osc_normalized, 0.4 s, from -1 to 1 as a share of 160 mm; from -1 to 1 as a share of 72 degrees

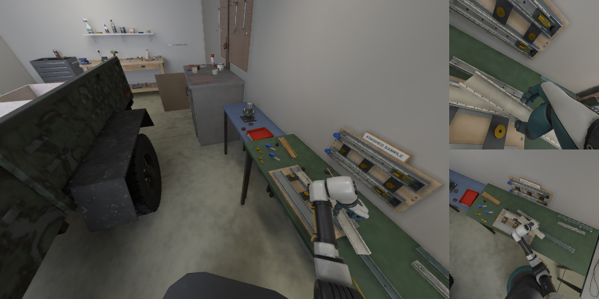R 476 -403 89, 0 0 -100, 18 -98 0, 36, tips 14 22 124, 23 73 125, 6 73 125, -10 43 56, -22 42 51. Base. Camera 76 12 698, 75 16 -64, 20 -98 0

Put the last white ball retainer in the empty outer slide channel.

[0.002, 0.003, 0.001, 0.000, 0.000, 0.000, 0.56, 0.000, 0.000, 0.000, 0.000, 0.000, 0.000, 0.000, 0.000, 0.000, 0.000, 0.000, 0.000, 0.000, 0.000, 0.000, 0.011, 0.000, 0.161]
